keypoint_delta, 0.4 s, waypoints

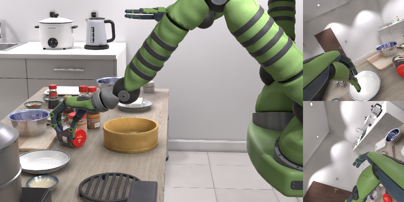R -59 97 1614, -92 -9 -38, -39 14 91, 118, tips 15 -28 141, 23 110 144, 6 110 144. L -258 437 1265, -43 88 19, 88 46 -13, 29, tips 15 -19 147, 23 -63 144, 6 -63 144. Camera 561, 0 26 97, 100 0 0

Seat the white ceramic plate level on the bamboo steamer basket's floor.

R500500500500500501500500500 L491556516513507471504509480t500500499i500500500m500500500
